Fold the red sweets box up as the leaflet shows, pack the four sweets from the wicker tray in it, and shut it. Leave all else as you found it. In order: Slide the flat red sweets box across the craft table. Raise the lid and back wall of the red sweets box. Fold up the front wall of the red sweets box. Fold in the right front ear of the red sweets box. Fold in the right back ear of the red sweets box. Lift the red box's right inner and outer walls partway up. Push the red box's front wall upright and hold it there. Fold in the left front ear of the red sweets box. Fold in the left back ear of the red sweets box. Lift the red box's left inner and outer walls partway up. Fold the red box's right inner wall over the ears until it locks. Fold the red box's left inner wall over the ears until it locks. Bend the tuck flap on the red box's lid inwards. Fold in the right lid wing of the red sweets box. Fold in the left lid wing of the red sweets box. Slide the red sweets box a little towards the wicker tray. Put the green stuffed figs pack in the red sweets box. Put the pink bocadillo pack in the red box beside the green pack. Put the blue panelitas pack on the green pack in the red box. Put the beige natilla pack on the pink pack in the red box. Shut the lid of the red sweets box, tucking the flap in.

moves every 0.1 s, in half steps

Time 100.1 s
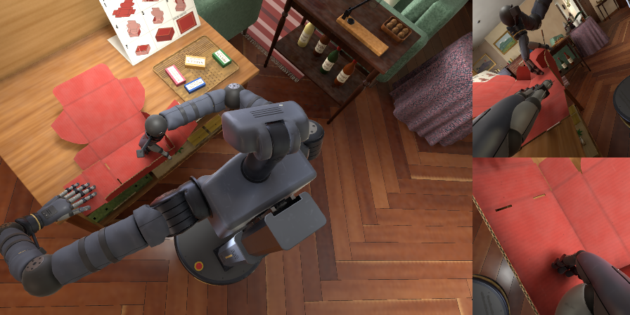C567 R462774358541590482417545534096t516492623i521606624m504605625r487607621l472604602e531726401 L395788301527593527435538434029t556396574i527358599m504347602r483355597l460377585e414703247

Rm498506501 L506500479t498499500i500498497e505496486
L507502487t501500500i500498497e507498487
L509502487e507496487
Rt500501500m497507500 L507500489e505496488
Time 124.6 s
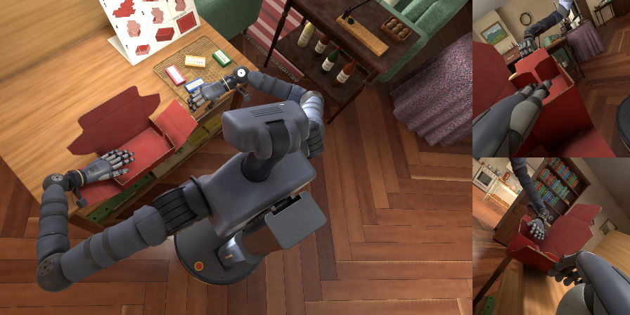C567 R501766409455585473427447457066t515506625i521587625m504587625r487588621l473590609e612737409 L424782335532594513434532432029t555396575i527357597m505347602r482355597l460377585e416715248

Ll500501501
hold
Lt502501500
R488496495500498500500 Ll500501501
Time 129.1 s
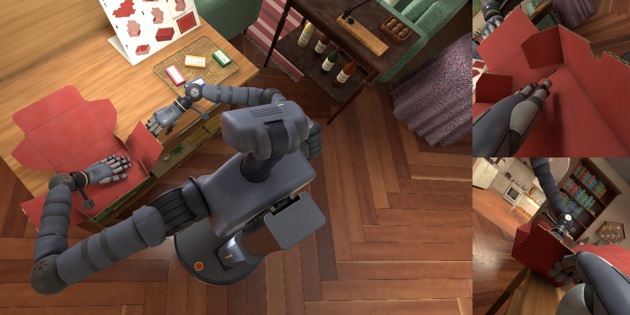C567 R464770378464587467436451441066t515506625i521587625m504587625r487588621l473590609e572742412 L417790333505600505430507429031t555396574i527357597m505344599r482355597l460377585e416710247

R540496546498510502500 L502504516m499502503
R540496546498510502500 L502504516m499503504
R540496544498510502500e549492509 L500502516
R540496546498510500500 L501502514
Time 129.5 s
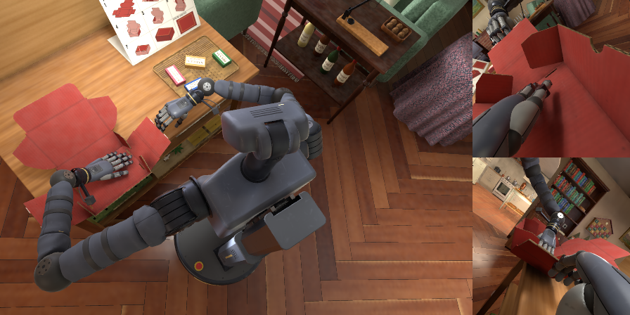C567 R472769388460586468433449447066t515506625i521587625m504588625r487588621l473590609e583741413 L418790336505600506430508429031t555396574i527357596m505344599r482355597l460377585e416714248

R540496546500508500500 L500502516m498503503
R540496546500508502500 L500502516
R540496544498510502500 L500504516m498504504
R536496542498510502500 L501504514m498505506
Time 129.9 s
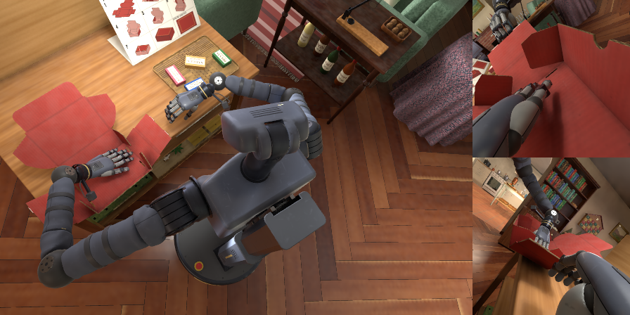C567 R480768396457585470430448451066t515506625i521587625m504588625r487588621l473590609e593740413 L418790339505600506430508429030t555396574i527357597m505345599r482355597l460377585e416718250

R521498526
Lm498506507
L500504500
hold
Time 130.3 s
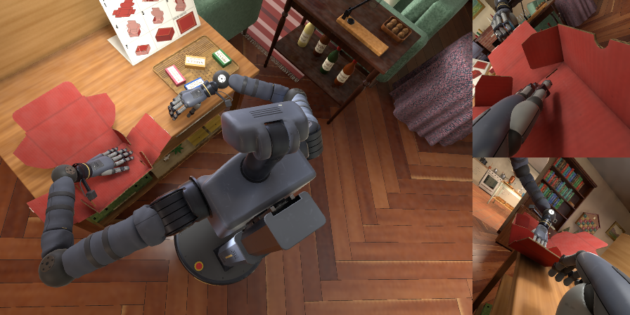C567 R483768400456585471429447453066t515506625i521587625m504588625r487588621l473590609e596739413 L418790340505600506430508429030t555396574i527357597m504345600r482355597l460377585e416719251

Lm499506507
Lm499507507
R506480499503508492500t500508500i500491500m500492500r500495500l500493501 L502506502
R515444495508522477500t500504500i500498500m500499500r500494500l500494501 L507510509
R521418492513532467500t501514499i500493500m500496499r500494500l500494500 L513510515m498506507
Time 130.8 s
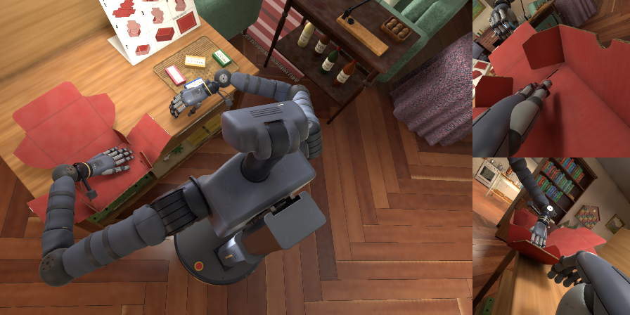C567 R484763399461589477422455457057t515511625i521582625m504583626r487584621l473585610e599733416 L419790341506600506430509429030t555396574i527357597m504346601r482355597l460377585e416719252

R523410490514536465500t500504500i500495500m500495500r500495500l500496500 L518510522m498507508
R523410490514538465500t500503500i500495500m500495500r500495500l500496500 L521508526496502504500
R521410494514538465500t499500500i500497500m500495500 L523508528
R516430498511530475500t500508499i500496500m500499500e476436520 L523508528494502503500m500507508
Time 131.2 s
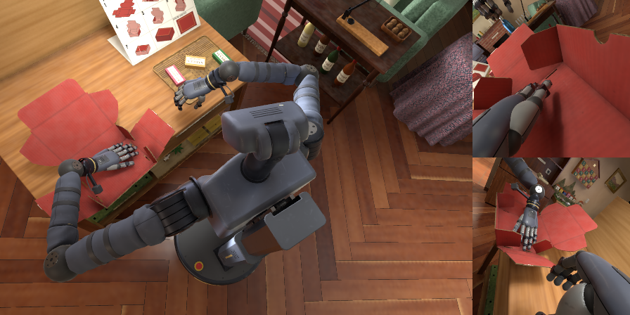C567 R490744398482598495405481477047t515516624i521578625m504579625r487578621l473580609e599713424 L423790347506600507430509429030t555396574i527357597m503346601r482355597l460377585e416724255

R508466499505516488500t501519497i500491499m500496499e487466509 L523508528
Rt500502500i500498500m500498500e498486504 L521508526
Rt499493501i500503500m500499500 L520508524494502503500m501507507e496514524
L514508518
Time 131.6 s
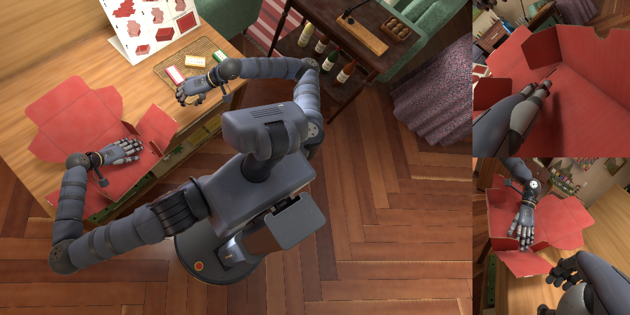C567 R492739398486599499402486484033t516526623i521573625m504576625r487577621l473580609e597708425 L426790352506600507429509430030t555396574i527357597m503346601r482355597l460377585e416727259

R498500502 L507508507m501507507
Lm500507507
hold
hold
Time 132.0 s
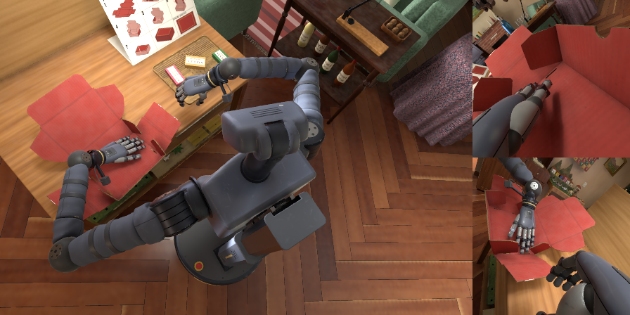C567 R492739398486599499402486484044t514517624i521577625m504577625r487577621l473580609e597708425 L428790354506600507429509430030t555396574i527357597m504346601r482355597l460377585e416728260

R479508466498514496500 Lm501508508
R459514429497530494500
R446516414499536494500 Lm501508508
R446516416501536494500 Lm501508509
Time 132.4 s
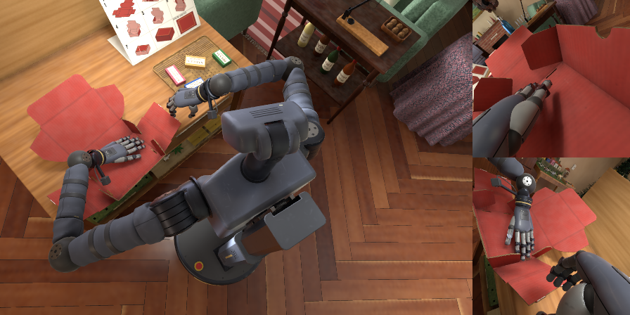C567 R483742384490600500401490504045t514517624i521577625m504577625r487577621l473580609e583710426 L428790354506600507429509430029t555396574i527357597m504347602r482355597l460377585e416728260

R450516417499536494500
R452516417499536494500 Lm501508509
R450518417499536494500
R448518416499536494500
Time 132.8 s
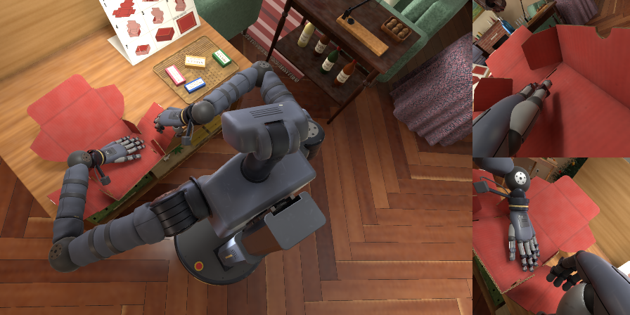C567 R473746366495600500405495531045t514517624i521577625m504577625r487577621l473580609e555714420 L428790354506600507429509430030t555396574i527357597m504347602r482355597l460377585e416728260

R450516417499534494500
R452516419499534494500e385496428
R455524425501532494500e399492425
R460534436500528496500
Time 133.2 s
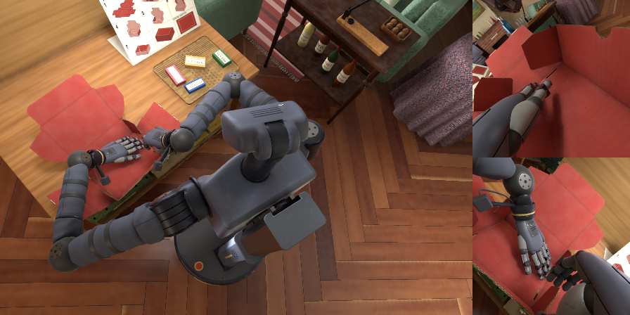C567 R464749351499600501414499551045t514517624i521577625m504577625r487577621l473580609e530715405 L428790354506600507429509430030t555396574i527357597m505347602r482355597l460377585e416728260

R474548457498518498500
R488554481498508500500 Lm501508508
R496538496500504500500
hold
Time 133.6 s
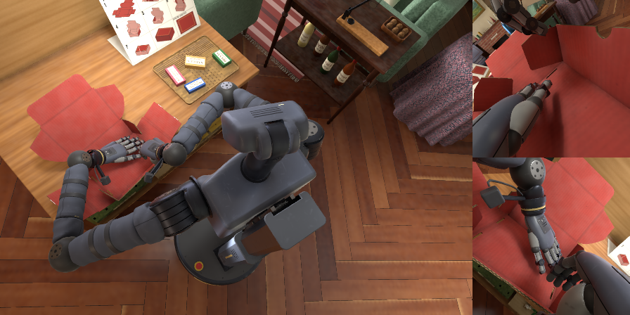C567 R460759345501600500419500559045t514517624i521577625m504577625r487577621l473580609e524720398 L428790354506600507429509430029t555396574i527357597m505347602r482355597l460377585e416728260

hold
hold
R500532502t501505500i500496500m500496500r500496500l500497500 Lm500508508
R500560502i500495500r500495500
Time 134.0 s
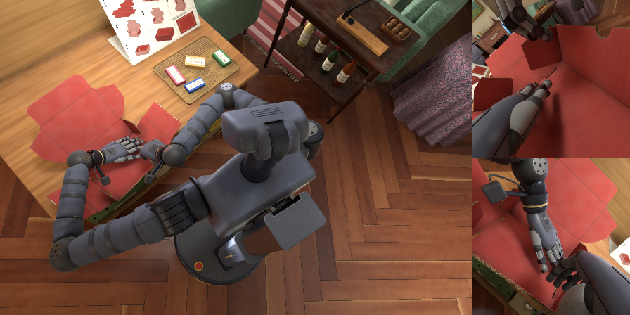C567 R460764345501600500419500559041t515519625i521575625m504575625r487575621l473578609e525721397 L428790354506600507429509430029t555396574i527357597m504347602r482355597l460377585e416728260

R498548504t500505500m500495500l500496500e515540493
R494518503t500505500i500495500m500496500r500495500l500497500e511530493
R493504505t500504500i500496500m500496500r500495500l500496500e504514496
R495502506t500504500i500495500m500496500l500496500
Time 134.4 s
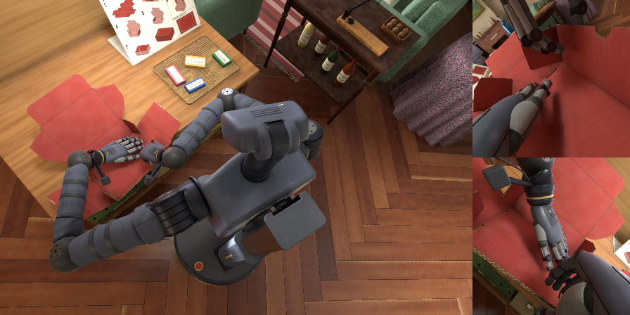C567 R459768345501600500419500559029t515525625i521569625m504569625r487569621l473574609e527727396 L428790354506600507429509430029t555396574i527357597m504347602r482355597l460377585e416728260

R493502505t500505500i500495500m500496500r500495500l500496500
R493502505i500495500m500496500r500495500l500496500
R493502505t500500499i500495500m500496500l500495500
R493502507t500499500i500495500m500496500r500495500l500495500
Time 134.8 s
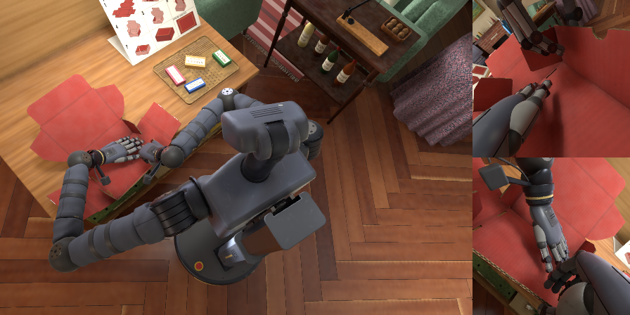C567 R458768346501600500419500559022t515527624i521563625m504564625r487564621l472568610e527727396 L428790354506600507429509430029t555396574i527357597m504347602r482355597l460377585e416728260

R493502507i500495500m500496500r500495500l500495500 Lm501508508
R493502505i500495500m500496500r500495500l500494500
R493500505i500495500m500495500r500495500l500494500
R493500505i500495500m499495500r500495500l500494500
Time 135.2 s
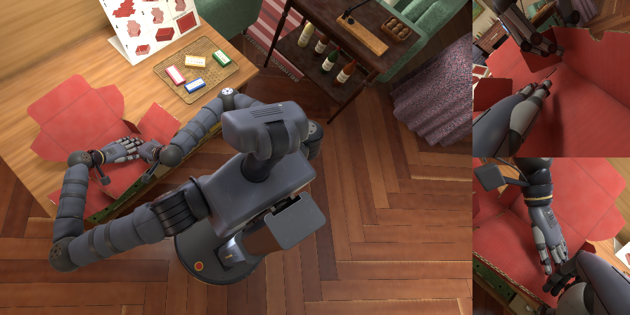C567 R456768347501600500419500559018t515525625i521557625m504559625r487557621l472561610e527727396 L428790354506600507429509430029t555396574i527357597m504347602r482355597l460377585e416728260

Ri500495500m499495500r500495500l500494500
Ri500495500m500495500r500495500l500494500 Lm501508509
Ri500496500m500495500r500496500l500494500
Rt500504499m500497500r500496500 L502506498
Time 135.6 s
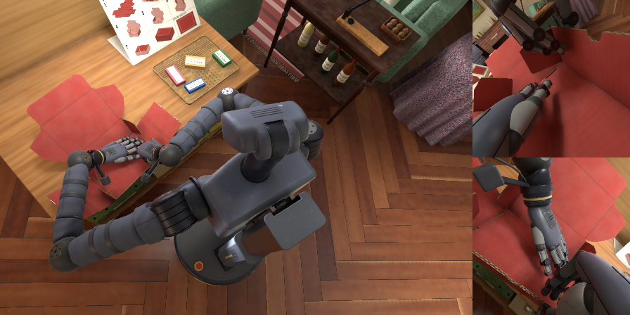C567 R456769347501600500419500559012t515525625i521552626m504553625r487552622l472554610e527727396 L428790354506600507429509430030t555396574i527357597m504347602r482355597l460377585e416728260

Rt501510498i500497498m500500499r500496500l500496500 L502494498
R500502504t501517496i499494497m500499498 L498476496496500502500m501507508
R507500511t502522494i499492496m501497498 L477446494497498490500m502507507
R514500518t501518494i499492497 L455420489498494476500m501500500
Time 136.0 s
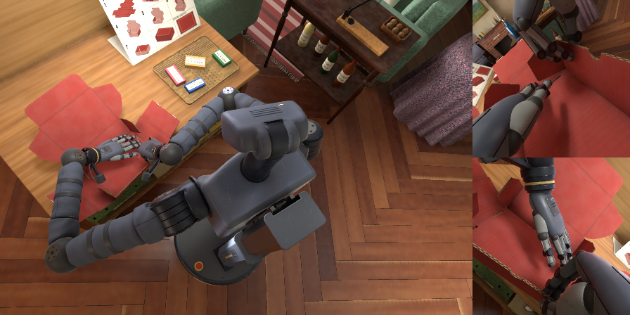C567 R457769349501600500419500559000t516535623i520549624m504552624r487549622l472551610e527727397 L426784353509599506430511429026t556396574i527357597m505354610r482355597l460377585e415725259

R518500524t501517494i499489496m500496499r501496498l501498499 L449420489490492463500m499494494
R519500528i499487495 L457436488478492456500m499493492
R521500532500502500500t502517494m500496499 L465450490471496453500m499496495
R521500530 L469460491467498452500m500498497
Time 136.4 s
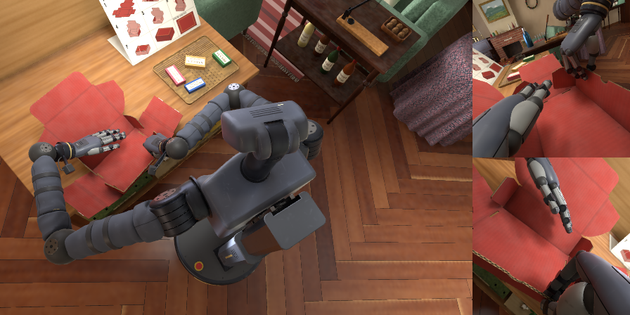C567 R461769355500600500419500559000t514535623i517548624m504549624r487549622l473549609e532727402 L417768349543590492440522423028t556396574i527357597m504350606r482355597l460377585e413725265

R519500526m500498499e522488524 L473466489467498452500m500497496
R518500522e516478524 L475470487467498452500
R511500511e509486515 L475470487466498454500
R504500504e502496504 L479474490468498457500m500497496
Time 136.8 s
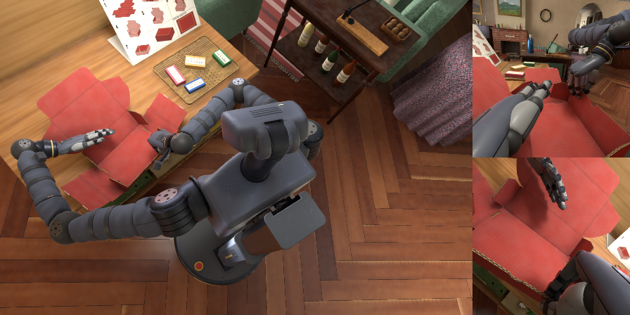C567 R464768359500600500419500559000t514535624i517548624m504549624r487549622l473549609e536724406 L413762346568569476448522417028t556396574i527357597m505350606r482355597l460377585e412728278

L486484495481500474500
L496494498493500491500
hold
hold
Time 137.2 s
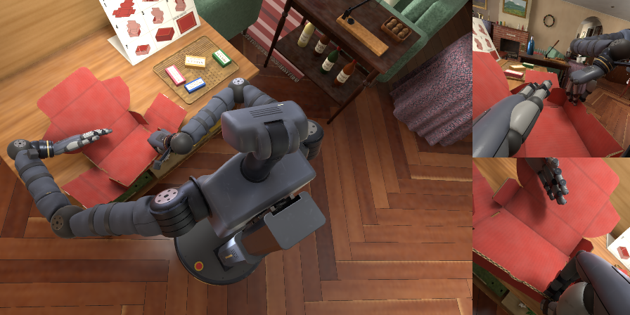C567 R464768359500600500419500559000t514535624i517548624m504549624r487548622l473549609e536724406 L411759345576558471451520415028t556396574i527357597m505350606r482355597l460377585e412729282

R498502502496506496500
R498502504491510489500
R496502504489510487500 L500502500
R496502504491510489500
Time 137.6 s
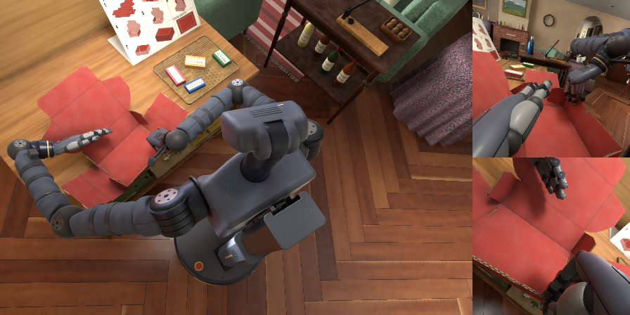C567 R464769359507600494423509564000t514534624i517547624m504549623r487549622l473549609e535725405 L411759345576558470451520415028t556396574i527357597m505350606r482355597l460377585e412729282

R498502504491510489500 L502502500498500498500
R497502506489510489500
R497502506489510489500t504520493i502489495r501497499e492492497
R497504506489510489500
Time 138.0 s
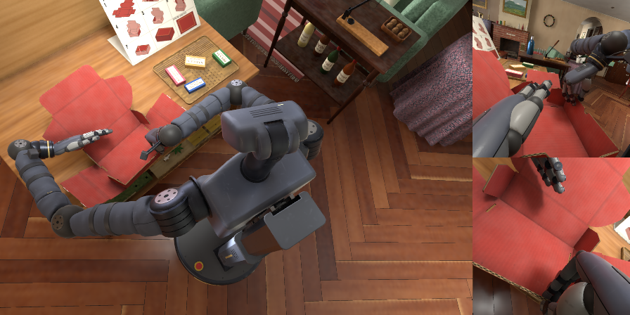C567 R463769360514598486429520568000t514534624i518547624m504549623r488549622l473549609e534725404 L412759345576557470451520415028t556396574i527357597m505350606r482355597l460377585e412729283

R498504504491512489500e490484499
R498504504491510489500 L500502500
R498504502493506493500
R500502500e498496500
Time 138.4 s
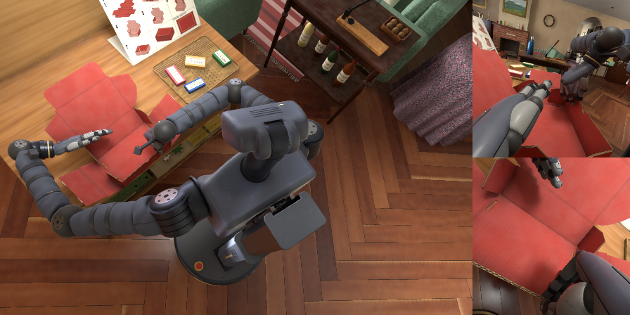C567 R463769360519596480434527570000t514533624i518546624m504549623r488549622l473549609e532723404 L411760345576557470451520415028t556396574i527357597m505350606r482355597l460377585e412729283

hold
hold
hold
L507508487498494498500
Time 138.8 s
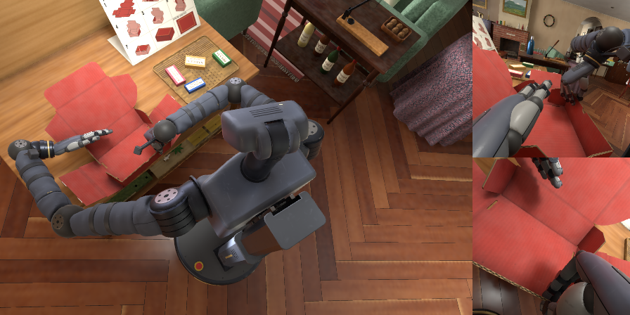C567 R463769360519596480434528570000t514533624i518546624m504549623r488549622l473549609e532722404 L412760345576557470452520415028t556396574i527357597m505350606r482355597l460377585e412729283

L513514473496490498500
R500502500 L515518471498490498500
L514518479500492498500
L513518487
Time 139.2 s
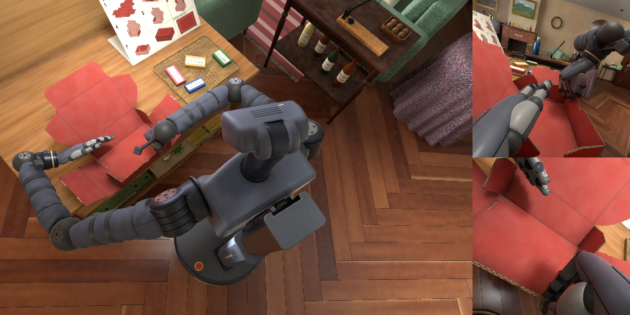C567 R463769360519596480434527570000t514533624i518546624m504549623r488549622l473549609e532722404 L415764340579556475458520411028t556396574i527357597m505350606r482355597l460377585e413729274

R500504502 L515518491
L517520490509500511500
R502502502500502498500 L519522488516500522500l500501501
Rm500499500r500499499 L520524486520500524500
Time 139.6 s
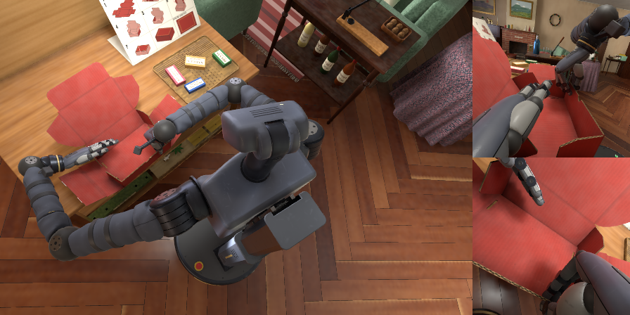C567 R463769360519596480435528570000t514533624i518546624m504549623r488549622l473549609e532722404 L418767338574564479456522413028t556396574i527357597m505350606r482355597l460377585e414728267

R500504502 L517526488522500524500l500501500
L517528492521500526500l499499499e502476456
L515528491522500524500l499499499
L513528493522500524500
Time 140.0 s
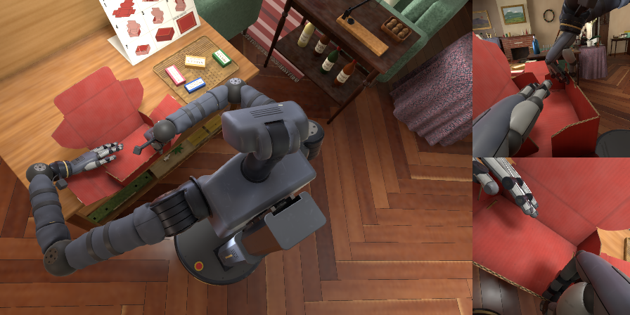C567 R463769360519596480435528570000t514533624i518546624m504549624r488549621l473549609e532722404 L421773337558581493451528418028t556396574i527357597m505350606r482355597l460376584e415724257

R500504502500500500500 L511530495520500524500
L509530495520500524500l500501500
L506530497522500524500
Rr500499500 L504530498520500522500
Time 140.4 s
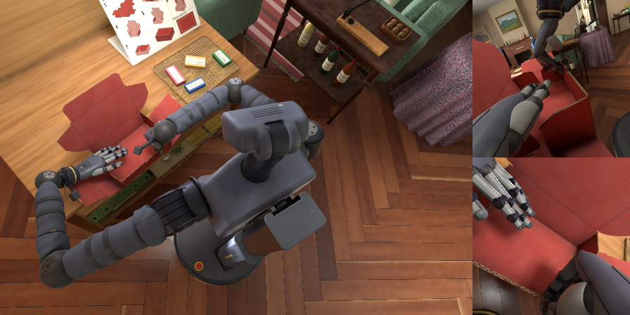C567 R463769360519596480435528570000t514533624i518546624m504549624r488549621l473549609e532722404 L422779336542591507445532423028t556396574i527357597m505350606r482355597l460377585e416719250

L504526500516500520500l500501500
L502524500514500520500
L500522500514500518500l500501501
L500516500509500509500
